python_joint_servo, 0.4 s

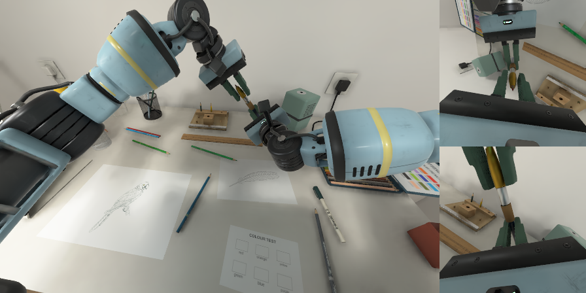R joints 146 24 -123 106 -3 -60 -98, 704 -50 125, 96 29 -6, 26 -73 63, 10. L joints 129 15 -60 67 -91 80 -127, 679 -3 190, 23 -59 -78, 5 80 -59, 22. Torso joints 207. Base. Camera 258 10 368, 73 9 -68, 12 -99 0
right.servo_j([2.557, 0.419, -2.152, 1.852, -0.059, -1.054, -1.710])
right.gripper.move(0.010)
left.servo_j([2.248, 0.254, -1.050, 1.173, -1.580, 1.395, -2.218])
left.gripper.move(0.022)
torso.move(0.207)
base.move(0.000, 0.000, 0.000)

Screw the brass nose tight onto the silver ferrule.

right.gripper.move(0.000)
left.servo_j([2.244, 0.257, -1.047, 1.180, -1.584, 1.392, -1.359])
